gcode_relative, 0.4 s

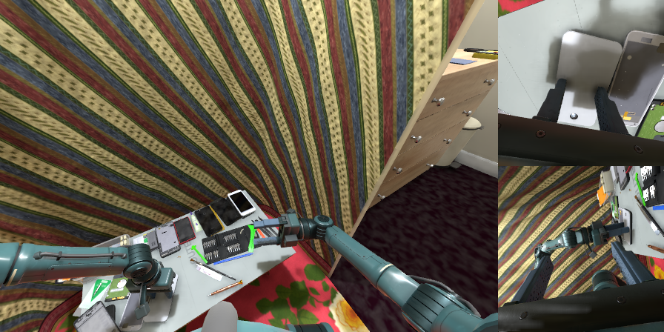R 456 -77 427, 1 100 0, 0 0 -100, 80. L 380 231 280, 0 0 -100, 9 100 0, 40. Base. Camera 114 -11 955, 79 -9 -61, -12 -99 0

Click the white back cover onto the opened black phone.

T2 G91 G1 X4.4 Y0.6 Z19.8 A0.2 B-0.2 C-0.1 S43.0
